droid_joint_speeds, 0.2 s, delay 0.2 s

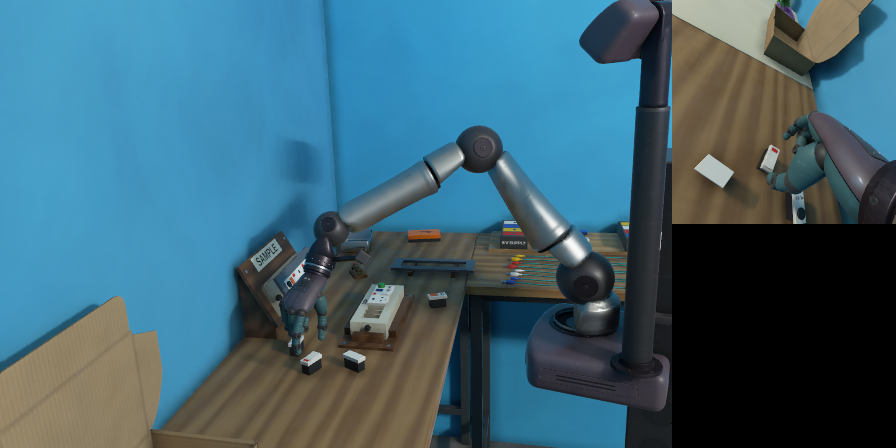R joints -11 39 24 79 21 44 -66, 533 351 868, 0 0 -100, 15 99 0, 38, tips 15 10 124, 15 83 125, 6 44 74, -10 40 66, -21 39 59. Torso joints 528. Base. Camera -152 1365 1465, 49 -83 -28, -87 -49 -7

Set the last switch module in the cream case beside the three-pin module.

[0.01, 0.04, 0.01, 0.03, 0.00, -0.06, -0.03, 0.60, 0.000, 0.000, 0.000, 0.000, 0.000, 0.000, 0.000, 0.000, 0.000, 0.000, 0.000, 0.000, 0.000, 0.000, 0.000, 0.000, 0.000, 0.000, 0.00]
